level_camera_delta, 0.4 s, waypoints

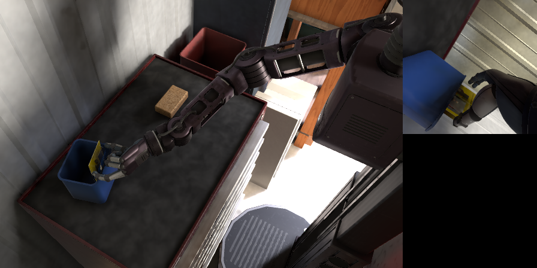R -216 751 426, -97 14 17, -17 2 -99, 72, tips 12 -3 105, 20 82 105, 5 81 105, -9 34 54, -18 33 48. Camera 902, 3 83 56, 100 -4 0

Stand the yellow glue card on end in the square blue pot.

R570462494500500500501t500499500i500501500m500500500r500500502l500500501
